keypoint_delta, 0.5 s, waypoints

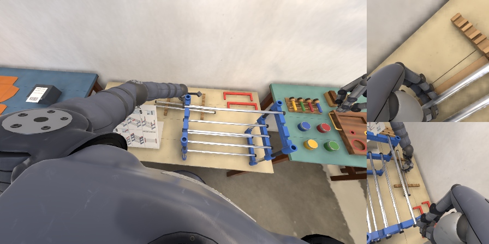R 430 299 197, 0 100 1, -64 -1 77, 0, tips 13 41 124, 24 47 125, 6 51 124, -10 41 61, -21 40 55. L 13 793 548, -3 97 -22, -14 -23 -96, 8, tips 15 -35 124, 24 -57 125, 6 -57 125, -9 -40 62, -21 -40 56. Base. Head 25 63. Camera 821, 0 89 45, 100 0 0

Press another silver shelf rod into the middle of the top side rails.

R500500500t500503499i500502500m500499500r500500500l501501500 L500486500501502508499499493t501489497i499505498m499505498r499500496l500499497 B500500500
